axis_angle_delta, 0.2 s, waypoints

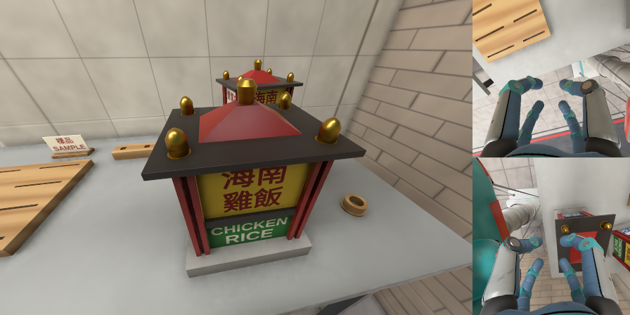R 259 32 354, 0 0 -100, 66 -75 -1, 40, tips 0 -26 123, 27 0 123, 0 27 124, -27 0 123. L 265 399 317, -1 0 -100, 44 -90 0, 38, tips 0 26 123, 26 0 123, 0 -26 123, -26 0 123. Base. Head -8 35. Camera 164 -12 309, 81 -11 -57, -14 -99 0

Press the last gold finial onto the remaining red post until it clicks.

right position: -1.8 1.9 0.5; rotation: -0.01 -0.08 1.00 5.5; thumb: 0.0 0.0 0.0; index: 0.0 0.0 -0.1; middle: 0.0 0.0 0.0; ring: 0.1 0.0 0.0
left position: 0.0 0.0 0.0; thumb: 0.0 0.0 0.0; index: 0.0 0.0 0.0; middle: 0.0 0.0 0.0; ring: -0.1 0.0 0.0
head: 0.1 0.0
